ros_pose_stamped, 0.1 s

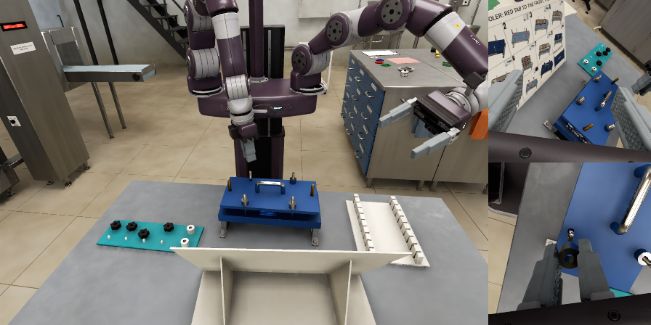R 316 -16 212, -4 12 -99, 91 41 1, 21. L 513 329 372, 27 -88 -40, -87 -40 29, 94. Base. Camera 1075 39 651, -85 -8 -52, -7 100 -4
right_pose: {position: {x: 0.3159, y: -0.0163, z: 0.2121}, orientation: {x: -0.542, y: -0.838, z: -0.038, w: 0.049}}
right_gripper: {position: 0.0208}
left_pose: {position: {x: 0.5128, y: 0.3289, z: 0.3723}, orientation: {x: 0.744, y: -0.385, z: 0.381, w: 0.392}}
left_gripper: {position: 0.0935}
base: {forward: 0.0000, left: 0.0000, turn_left: 0.000}

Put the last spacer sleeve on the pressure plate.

right_pose: {position: {x: 0.3160, y: -0.0147, z: 0.1994}, orientation: {x: -0.542, y: -0.838, z: -0.038, w: 0.048}}
right_gripper: {position: 0.0003}
left_pose: {position: {x: 0.5122, y: 0.3291, z: 0.3725}, orientation: {x: 0.744, y: -0.385, z: 0.381, w: 0.392}}
